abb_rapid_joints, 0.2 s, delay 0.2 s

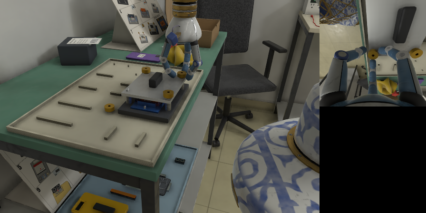R joints 0 35 -61 116 39 52 -37, 323 -301 933, -1 0 -100, 69 -72 0, 34, tips 0 -25 147, 21 12 146, -21 13 147. Torso joints 536. Base. Camera 326 355 1208, 8 -86 -51, -100 -9 -1
MoveAbsJ [0.2,35.4,-61.1,116.3,39.3,52.2,-36.7], vmax, fine, tool0;
g_MoveTo 33.6;
Set_thumb [0.0,-25.2,147.1];
Set_index [21.1,12.2,146.1];
Set_middle [-21.4,12.7,146.8];
Set_torso [535.5];
Set_base [0.0,0.0,0.0];

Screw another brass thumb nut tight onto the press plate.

MoveAbsJ [7.6,29.2,-50.1,116.3,29.9,47.9,-78.1], vmax, fine, tool0;
Set_index [20.4,12.0,145.9];
Set_middle [-21.3,12.7,146.9];
Set_base [0.2,0.1,0.0];
